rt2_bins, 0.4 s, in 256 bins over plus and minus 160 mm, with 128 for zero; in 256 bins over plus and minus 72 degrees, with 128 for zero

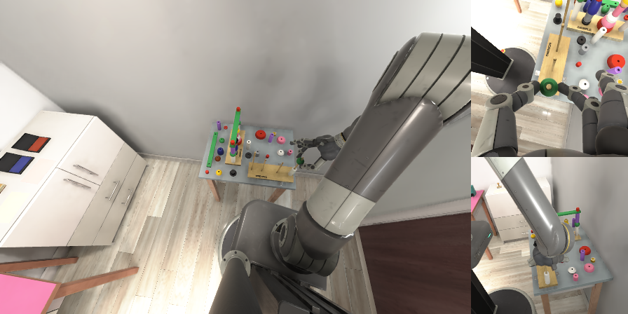R 437 -23 192, -20 51 -84, 93 36 0, 31, tips 0 -30 176, 30 95 177, 0 25 178, -30 95 176. Camera 2 177 870, 46 15 -88, 31 -95 0

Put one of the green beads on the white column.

0 128 128 82 127 128 127 228 128 126 129 128 128 128 128 131 129 128 128 128
